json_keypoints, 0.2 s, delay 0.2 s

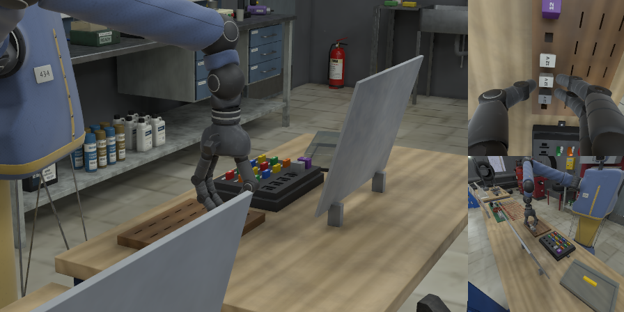R 722 -339 73, 0 1 -100, -97 26 0, 35, tips 0 -29 177, 15 28 178, -15 28 178. Base. Camera 1140 -1853 624, -25 93 -27, 97 26 1
{"arm": {"points": [722.3, -340.2, 193.0, 748.6, -346.3, 72.9, 695.9, -332.4, 73.0], "thumb": [0.0, -29.3, 176.6], "index": [15.2, 27.7, 177.8], "middle": [-15.2, 27.8, 178.1]}, "base": [0.0, 0.0, 0.000]}

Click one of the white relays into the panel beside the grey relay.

{"arm": {"points": [721.6, -340.3, 175.4, 747.9, -347.3, 55.4, 695.2, -333.3, 55.5], "thumb": [0.0, -29.4, 176.5], "index": [15.2, 27.8, 177.7], "middle": [-15.2, 27.9, 178.1]}, "base": [0.0, -0.1, 0.000]}
